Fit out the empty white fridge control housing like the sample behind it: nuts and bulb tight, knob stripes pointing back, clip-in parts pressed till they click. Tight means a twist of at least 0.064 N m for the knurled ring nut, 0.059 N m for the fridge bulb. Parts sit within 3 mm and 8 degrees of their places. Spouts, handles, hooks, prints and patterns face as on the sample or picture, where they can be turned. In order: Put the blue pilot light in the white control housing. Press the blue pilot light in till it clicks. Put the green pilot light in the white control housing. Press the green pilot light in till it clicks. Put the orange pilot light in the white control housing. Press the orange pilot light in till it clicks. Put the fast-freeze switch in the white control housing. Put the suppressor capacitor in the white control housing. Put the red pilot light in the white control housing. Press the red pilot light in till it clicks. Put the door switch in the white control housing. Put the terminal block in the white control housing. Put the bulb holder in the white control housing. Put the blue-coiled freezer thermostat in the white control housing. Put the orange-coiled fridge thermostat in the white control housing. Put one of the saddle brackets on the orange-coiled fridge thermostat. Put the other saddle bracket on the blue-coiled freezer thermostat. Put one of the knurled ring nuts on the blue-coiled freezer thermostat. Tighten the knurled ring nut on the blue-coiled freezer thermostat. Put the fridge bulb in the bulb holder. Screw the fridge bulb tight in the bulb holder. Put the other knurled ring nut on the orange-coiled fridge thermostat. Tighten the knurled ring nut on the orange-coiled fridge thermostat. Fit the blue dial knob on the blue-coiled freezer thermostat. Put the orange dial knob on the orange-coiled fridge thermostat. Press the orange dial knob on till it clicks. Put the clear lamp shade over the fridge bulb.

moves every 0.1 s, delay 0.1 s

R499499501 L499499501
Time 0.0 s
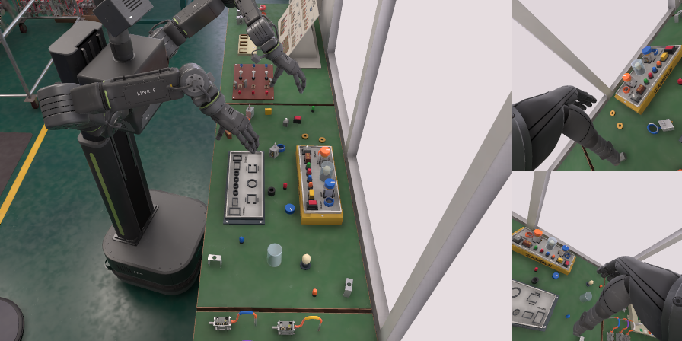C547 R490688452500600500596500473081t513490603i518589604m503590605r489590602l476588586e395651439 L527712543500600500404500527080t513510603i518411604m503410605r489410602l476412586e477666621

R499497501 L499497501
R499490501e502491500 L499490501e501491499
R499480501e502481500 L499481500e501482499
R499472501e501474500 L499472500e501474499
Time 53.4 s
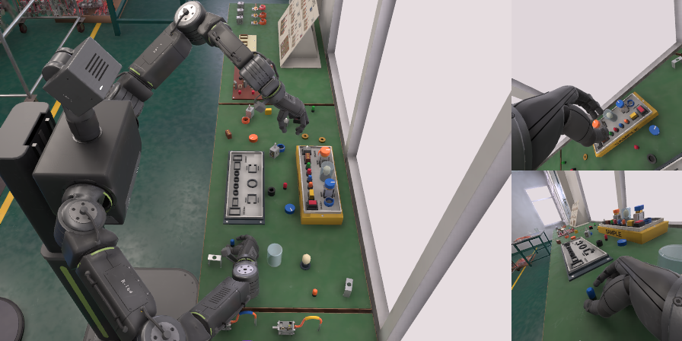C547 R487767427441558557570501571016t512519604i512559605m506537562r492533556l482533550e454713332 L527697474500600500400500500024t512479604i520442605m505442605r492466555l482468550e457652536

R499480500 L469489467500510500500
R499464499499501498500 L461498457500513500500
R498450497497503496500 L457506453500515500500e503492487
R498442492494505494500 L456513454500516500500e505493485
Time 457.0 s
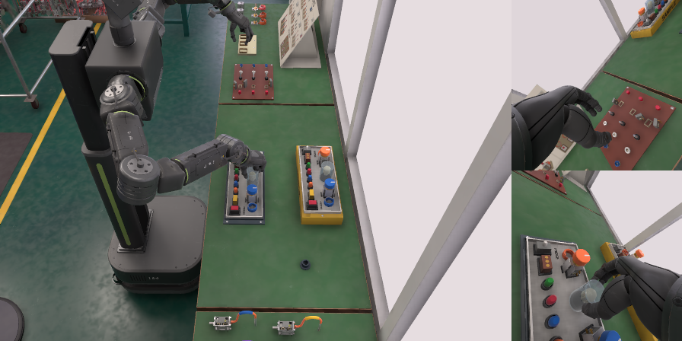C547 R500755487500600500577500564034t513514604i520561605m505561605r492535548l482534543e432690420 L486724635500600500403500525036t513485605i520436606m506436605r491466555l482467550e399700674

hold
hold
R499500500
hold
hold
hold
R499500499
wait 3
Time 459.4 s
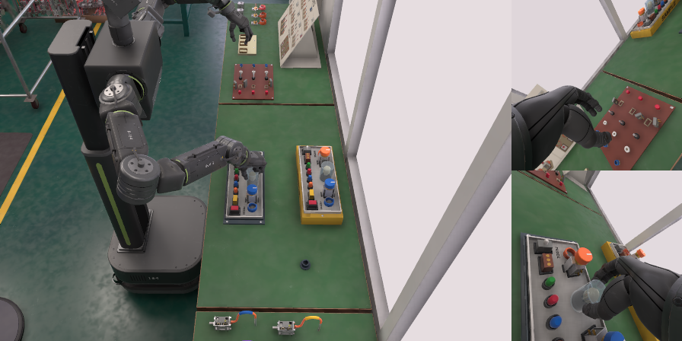C547 R500757487500600500577500564034t511513604i520560605m504561604r491536547l482535542e433691420 L485724636500600500403500525036t513485605i520436606m506436605r491466555l482467550e399700674

R499500498t500499500i500501500m500501500
Rt500498500i500502500m500502500
R499497499t500498500i500503500m500502500
R499487499t500495500i500508500m500507500r500500502l500499503
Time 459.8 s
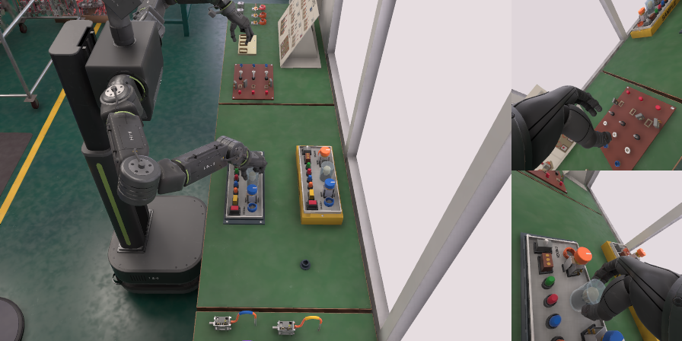C547 R500757487500600500577500564039t512511604i520563605m504563604r491536547l482535542e433691420 L486724636500600500403500525036t513485605i520436606m506436605r491466555l482467550e399700674

R499475499501501500500t500497500i500508500m501507501r500499503e493491498
R498461497501504500500t501498500i500505500m501505501r500499506l501498505
R497451495500508500500t501500500l501499503
R494445489500511500500
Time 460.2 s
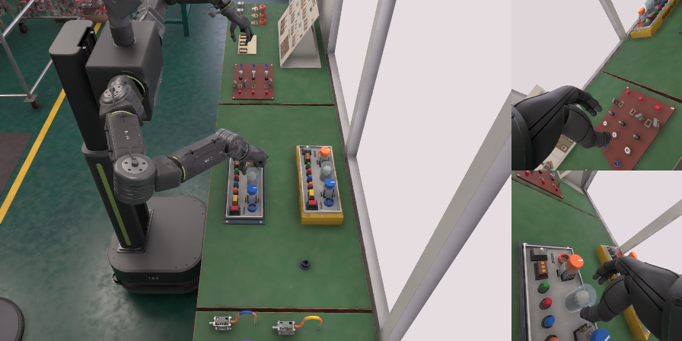C547 R500747486500600501579500562049t512508604i520570605m505570605r491535551l482533546e431689419 L486724635500600500403500525036t513485605i520436606m506436605r491466555l482467550e399700674

R492445483500513500500r500500502l500500501
R488450474500514500500l500500501
R485457466500514500500r500500502l500500501
R481467458500514500500l500500501
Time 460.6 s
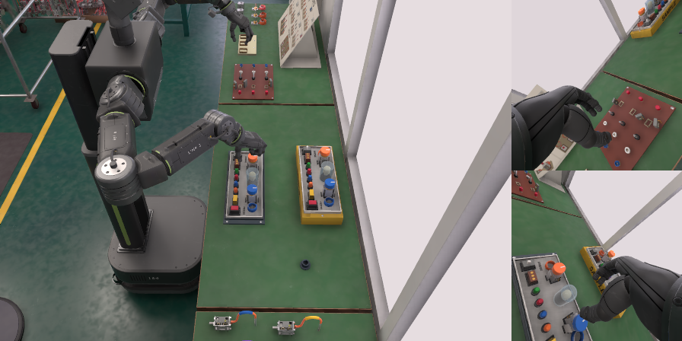C547 R497728479500600501587499549049t513508604i520570605m505570605r491534554l482533548e423688417 L486724636500600500403500525036t513485605i520436606m506436605r491466555l482467550e399700674

R479476452500514500500l501500501
R479487451500513501500r500499501l501500501
R480495454499511501500
R485506465499509501500l500500501
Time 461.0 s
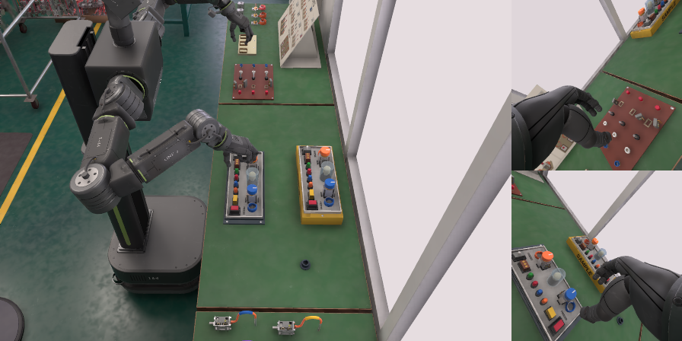C547 R490720463500600501594499534049t513508604i520570605m505570605r491534555l482533549e408693415 L486724635500600500403500525036t513485605i520436606m506436605r491466555l482467550e399700674

R491513478499506500500e481514502
R495512489
hold
hold
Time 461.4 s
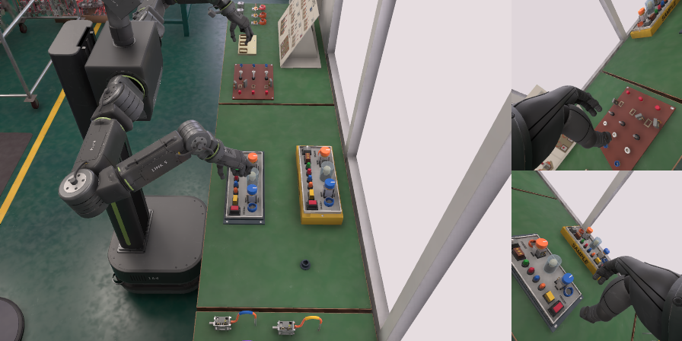C547 R487723455500600501596499527049t513508604i520570605m505570605r491534556l482533550e400698416 L486724635500600500403500525036t513485605i520436606m506436605r491466555l482467550e399700674

hold
hold
hold
hold
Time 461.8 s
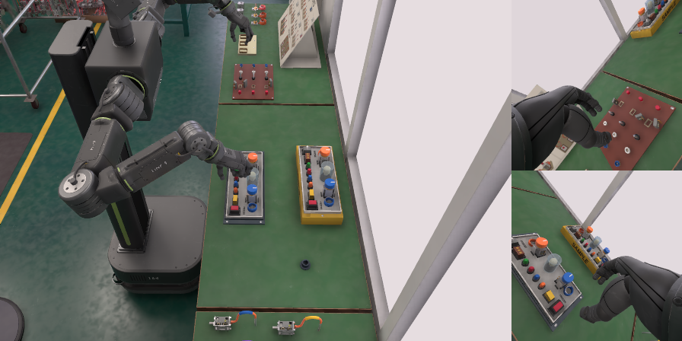C547 R487724455500600500596500527049t513508604i520570605m505570605r491534556l482533550e400699416 L486724635500600500403500525036t513485605i520436606m506436605r491466555l482467550e399700674

hold
hold
hold
hold
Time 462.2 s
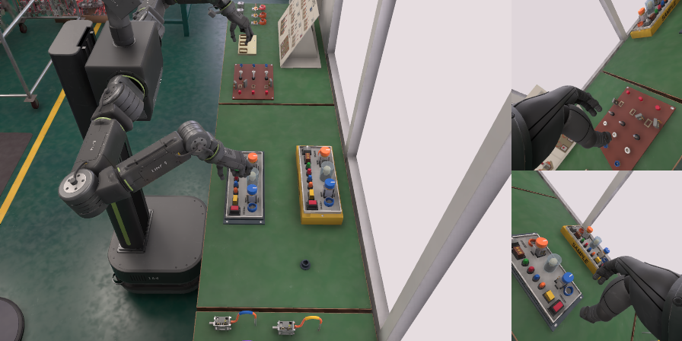C547 R487724455500600500596500527049t513508604i520570605m505570605r491534556l482533550e400699416 L486724635500600500403500525036t513485605i520436606m506436605r491466555l482467550e399700674

done
